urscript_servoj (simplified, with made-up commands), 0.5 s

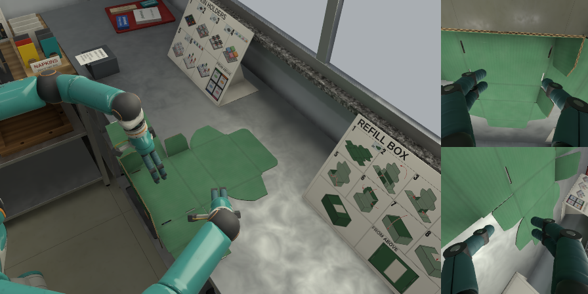R joints 90 71 -69 79 120 -45 -51, 664 -211 61, 35 61 -72, 30 65 70, 63, tips 0 -43 146, 12 35 147, -12 37 147. L joints 105 34 -59 84 75 -98 -22, 563 3 101, 14 -2 -99, 2 100 -2, 94, tips 0 56 145, 12 -55 147, -12 -55 147. Torso joints 387. Base. Camera 333 -738 948, 37 59 -72, 84 -54 0
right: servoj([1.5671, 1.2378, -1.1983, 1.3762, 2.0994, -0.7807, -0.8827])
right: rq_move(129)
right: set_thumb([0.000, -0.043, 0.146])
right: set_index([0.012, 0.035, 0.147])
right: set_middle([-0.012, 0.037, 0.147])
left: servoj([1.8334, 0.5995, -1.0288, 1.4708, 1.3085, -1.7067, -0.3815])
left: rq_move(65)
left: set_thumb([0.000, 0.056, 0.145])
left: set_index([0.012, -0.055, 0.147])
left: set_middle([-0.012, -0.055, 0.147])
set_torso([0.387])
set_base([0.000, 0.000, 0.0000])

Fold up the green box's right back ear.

right: servoj([1.4279, 1.1442, -1.0741, 1.2146, 2.2456, -0.7551, -1.0898])
right: rq_move(155)
right: set_thumb([0.000, -0.034, 0.145])
right: set_index([0.012, 0.030, 0.146])
right: set_middle([-0.012, 0.031, 0.147])
left: servoj([1.7659, 0.4737, -1.0962, 1.2250, 1.2182, -1.5774, -0.5088])
left: rq_move(28)
left: set_thumb([0.000, 0.065, 0.146])
left: set_index([0.012, -0.064, 0.147])
left: set_middle([-0.012, -0.064, 0.147])
set_base([0.000, 0.000, -0.0001])
